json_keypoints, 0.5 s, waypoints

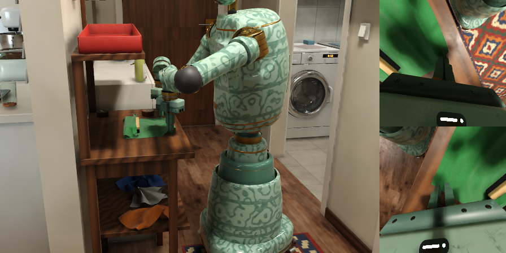R 375 -104 811, 0 2 -100, 70 72 1, 11. L 369 106 811, 1 0 -100, -71 70 -1, 2. Base. Camera 567 1635 1324, -17 -93 -31, -98 18 0
{"right": {"points": [375.5, -106.4, 931.4, 364.3, -115.5, 811.2, 385.9, -93.3, 811.5]}, "left": {"points": [368.5, 106.7, 930.9, 361.6, 113.9, 810.8, 377.1, 98.5, 811.0]}, "base": [0.0, 0.0, 0.000]}

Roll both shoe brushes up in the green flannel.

{"right": {"points": [374.6, -100.4, 924.5, 355.6, -118.6, 804.1, 394.7, -78.5, 804.9]}, "left": {"points": [368.4, 106.7, 930.6, 362.2, 113.2, 810.5, 376.4, 99.2, 810.7]}, "base": [-0.1, 0.0, 0.000]}
